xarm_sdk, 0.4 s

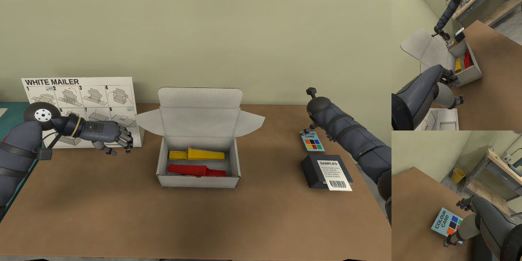R 595 -522 860, 11 0 -99, -2 -100 0, 93, tips 15 -7 125, 21 101 126, 4 101 125, -12 102 122, -28 101 104. L 437 249 973, 2 -16 -99, -16 97 -16, 30, tips 15 -24 125, 21 -69 125, 4 -69 125, -13 -70 122, -28 -72 109. Base. Head 0 52. Camera 125 0 1483, 62 0 -79, 0 -100 0
right.set_servo_cartesian([594.7, -521.9, 859.8, -179.9, -6.3, -1.0])
right.set_gripper_position(827)
right.move_thumb(15.4, -7.3, 124.5)
right.move_index(21.5, 101.3, 125.5)
right.move_middle(4.3, 101.0, 125.0)
right.move_ring(-12.5, 101.8, 121.7)
right.move_little(-28.1, 101.1, 104.1)
left.set_servo_cartesian([436.6, 248.6, 973.1, -170.9, -0.1, -170.8])
left.set_gripper_position(264)
left.move_thumb(15.2, -24.4, 124.7)
left.move_index(20.7, -69.4, 125.4)
left.move_middle(4.1, -69.0, 125.3)
left.move_ring(-12.8, -69.8, 121.8)
left.move_little(-27.5, -72.0, 109.4)
base.move(0.0, 0.0, 0.0)
head.move(0.0, 52.0)

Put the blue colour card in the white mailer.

right.set_servo_cartesian([594.9, -522.2, 842.4, -180.0, -6.4, -1.0])
right.set_gripper_position(825)
right.move_thumb(15.4, -7.5, 124.7)
right.move_index(21.4, 101.2, 125.6)
right.move_middle(4.4, 100.8, 125.8)
right.move_ring(-12.4, 102.3, 122.0)
right.move_little(-28.0, 101.5, 104.3)
left.move_thumb(15.3, -24.4, 124.8)
left.move_middle(4.1, -68.9, 125.4)
left.move_ring(-12.8, -69.1, 121.8)
left.move_little(-27.4, -72.0, 109.4)
head.move(0.2, 51.8)
